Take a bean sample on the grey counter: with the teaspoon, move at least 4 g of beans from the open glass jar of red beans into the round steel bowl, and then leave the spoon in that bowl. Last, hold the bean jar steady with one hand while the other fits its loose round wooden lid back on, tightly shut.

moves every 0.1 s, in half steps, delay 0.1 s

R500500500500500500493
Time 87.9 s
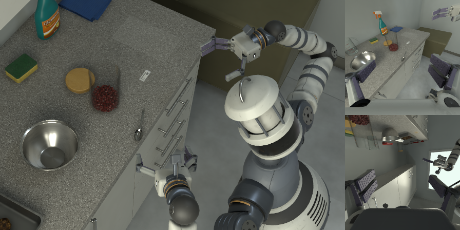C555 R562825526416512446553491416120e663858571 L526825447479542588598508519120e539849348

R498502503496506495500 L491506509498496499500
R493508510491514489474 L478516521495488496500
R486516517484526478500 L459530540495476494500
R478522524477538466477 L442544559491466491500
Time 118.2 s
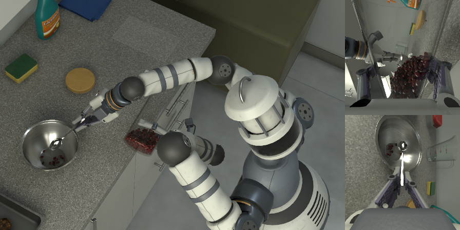C555 R465863494436576490431450553007e566826521 L513868494407502536509598518097e533816446

R517506510432522481500
R528508520434516489500
R539510531438508500500
R552512545445502505500
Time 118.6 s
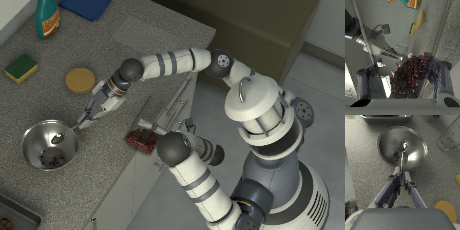C555 R470865498439570463437486576007e570831537 L513868494407502536509598519097e533816446

R566508570463494503500
R575502591482486497500
R582496606499480494500
R585494615507478493500
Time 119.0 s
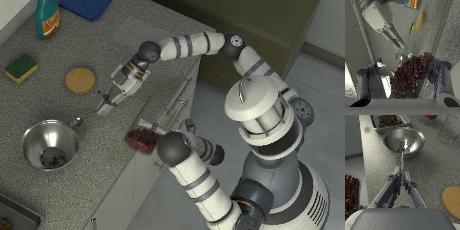C555 R485865516442563447432499573007e584838558 L513868494407502536509598519097e533816446

R585494621511476491500 L499498502e507492500
R585496621510476490500 L495498504e513488502
R585496621511476491500 L481496509e517480497
R585492618511478491500 L469492515
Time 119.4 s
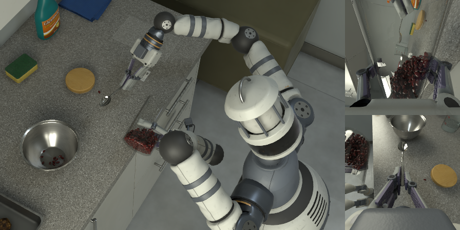C555 R503864540455568443421499561007e594839567 L511868495407502536509598519097e535813446

R583492607513478489500 L462492519
R580482587515480489500 L456488523
R572472547518484488500 L455490522
R564462507519490487500 L459490520
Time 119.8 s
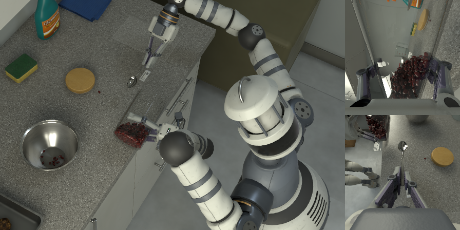C555 R519860558467576444414499551007e599837568 L502867499406502535509598518097e533813443

R552460476521492488500 L469492515
R540466462519494487500 L480494510
R515486449515496489500
R490506439513496492500 L497498500
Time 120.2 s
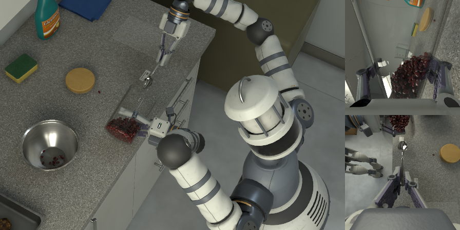C555 R526854551475585453412500547007e603830567 L497866502407502535509598518097e532813442

R473522431511498495500
R468526432508500496500
R466524434507500497500
R467522437507500497500
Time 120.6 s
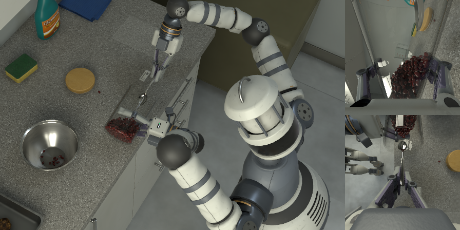C555 R520859537479589459411501546007e597828563 L497866502407502535509598518097e532813442

R471518445507500497500
R475516452506500499500
R479512458503500500500
R481508462
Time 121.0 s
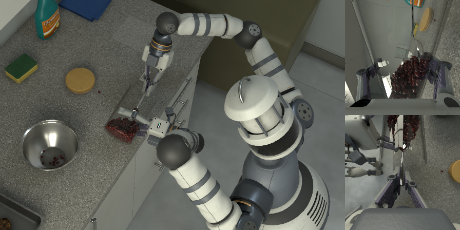C555 R515862526481591463411500546007e590827559 L497866502407502535509598518097e532813442

R483506466495500504500
R487506473487500508500
R491504481476500512500
R495500489472500515500
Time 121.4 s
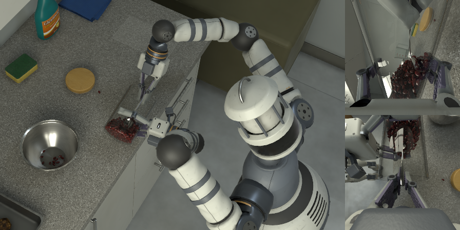C555 R512864520477586455411500546007e590829559 L497866502407502536509598518097e532813442

R498498496471500516500
R500494500472500515500
R506490512477500511500
R514486525484500508500
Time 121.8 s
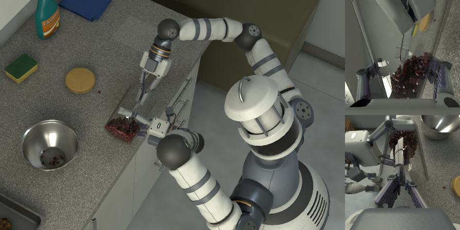C555 R512863521468574440412500547007e595835566 L497866502407502536509598518097e532813442

R520488534488500506500
R521498540489500505500
R519510538485500507500
R517518532480500510500
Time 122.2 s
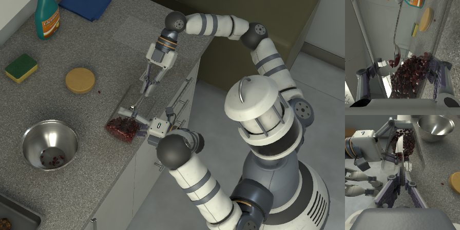C555 R515862528465566434412500547007e601840570 L497866502407502536509598518097e532813442

R512518524480500510500
R510514517484500508500
R504506508491500506500
hold
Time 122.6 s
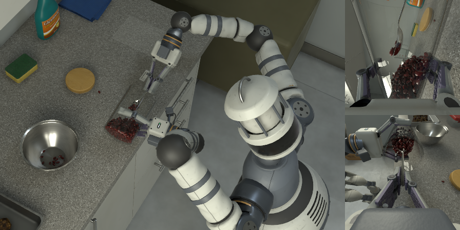C555 R517865532461556427412500547007e606846574 L497866502407502536509598518097e532813442

hold
hold
hold
hold
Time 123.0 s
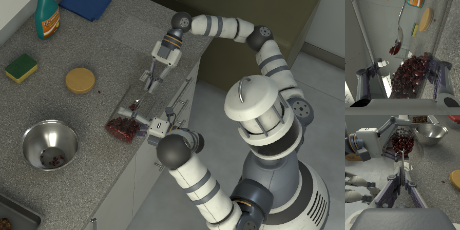C555 R517865532461556427412499547007e606846574 L497866502407502536509598518097e532813442

R505498506
R508498513
R512496524
R517494532
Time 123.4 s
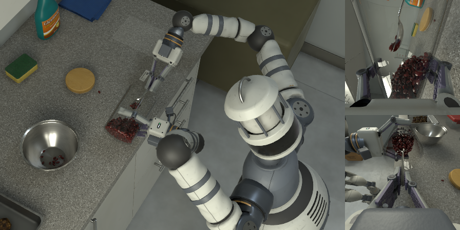C555 R519865535461556427412499547007e608846574 L497866502407502536509598518097e532813442

R523492544
R527490552
R527490554 L503498500
R521490552 L507498497
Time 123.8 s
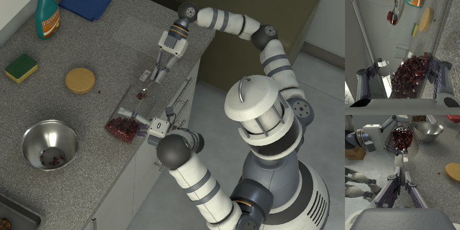C555 R524863545461556427412499547007e611846575 L497866502407502536509598518097e532813442

R511492550 L512500494
R499494546501502498500 L519500491
R484496540501504498500 L527502487
R474498533501506498500 L532502483
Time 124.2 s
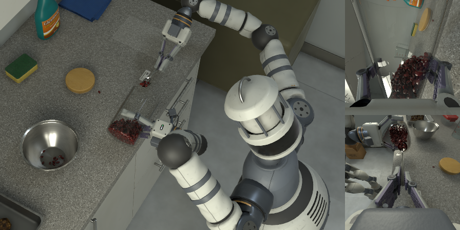C555 R524861555460556427412500548007e609845575 L501866500407502536509598519097e533813443

R463500520500508500500 L537506480
R458502507500510500500 L538506481e514498515
R457504491500510500500 L537504483e526490519
R458504477503510500500 L532502483e533486519
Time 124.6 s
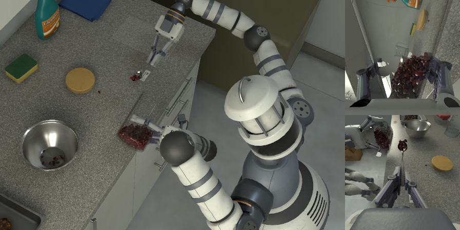C555 R516861557457556429415501553007e602844572 L509868496407502536509598519097e536812445

R453504459503510500500 L524504488e524492515
R451502442502512501500e486504495 L517502490e513498509
R450504432500512500500 L509498494
R448506425500514500500 L507500497
